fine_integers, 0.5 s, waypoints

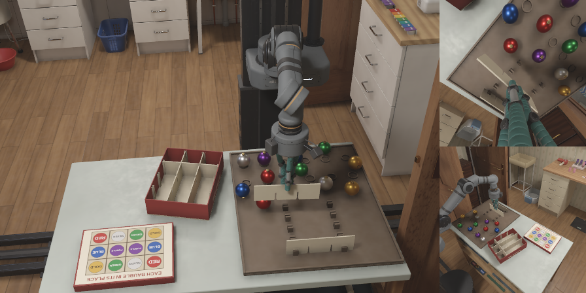R 686 -62 155, 0 -1 -100, -100 6 0, 8. Base. Camera 1797 -290 1164, -79 3 -61, 7 100 -4
68595,-6212,15501,21579,-22801,79,774,0,0,0

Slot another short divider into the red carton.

58085,-23205,15627,20238,-23778,182,669,-1,5,1
